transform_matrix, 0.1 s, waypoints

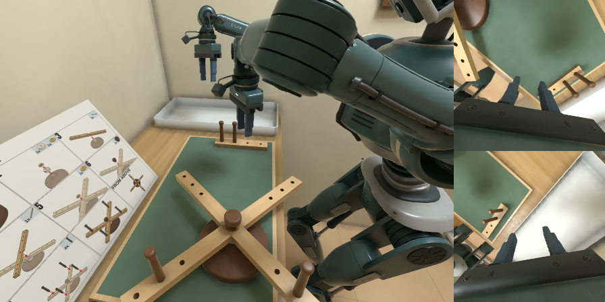R 581 -288 230, 0 21 -98, 78 -61 -13, 54. L 407 3 172, -1 0 -100, 53 -85 -1, 38. Base. Camera 363 548 474, 14 -81 -57, -99 -16 -2
right matrix: 0.620 0.785 -0.004 0.581 0.769 -0.606 0.206 -0.288 0.159 -0.131 -0.979 0.230; gripper: 0.054
left matrix: 0.850 0.526 -0.006 0.407 0.526 -0.850 0.005 0.003 -0.003 -0.007 -1.000 0.172; gripper: 0.038
base: 0.000 0.000 0.000

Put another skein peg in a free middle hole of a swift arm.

right matrix: 0.620 0.785 -0.005 0.581 0.769 -0.606 0.206 -0.288 0.159 -0.131 -0.979 0.230
left matrix: 0.850 0.526 0.006 0.439 0.526 -0.850 -0.002 -0.092 0.004 0.005 -1.000 0.161
